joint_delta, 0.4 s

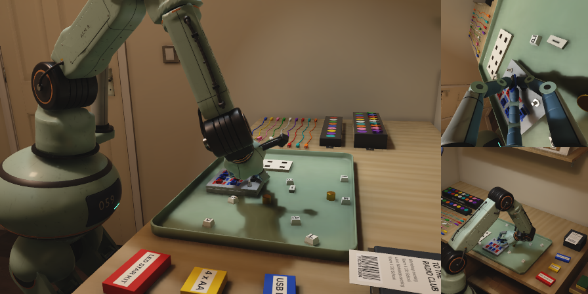R joints 17 39 105 59 69 30, 434 63 51, -3 82 -57, -5 -57 -82, 10, tips 0 -14 146, 11 6 146, -11 6 146. Torso joints 258. Base. Camera 644 -768 352, -32 91 -27, 95 32 -4

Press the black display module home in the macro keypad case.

R502497511516490496490t500503499i496498498m504497498 B500500500
